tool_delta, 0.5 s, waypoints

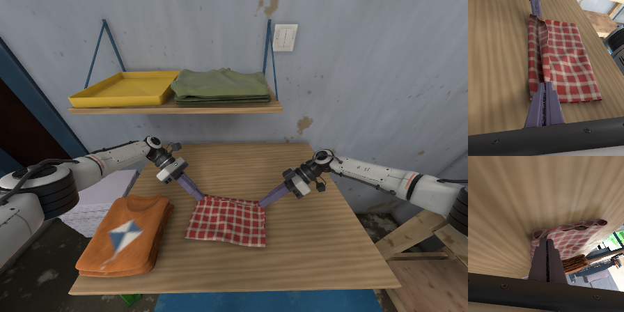R 110 511 335, -73 66 -18, -11 -38 -92, 1. L -133 511 363, 65 67 -35, -11 -37 -92, 2. Base. Head 0 40. Camera 1384, 0 64 77, 100 0 0

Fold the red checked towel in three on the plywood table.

R500500500500500500508 L500500500500500500507
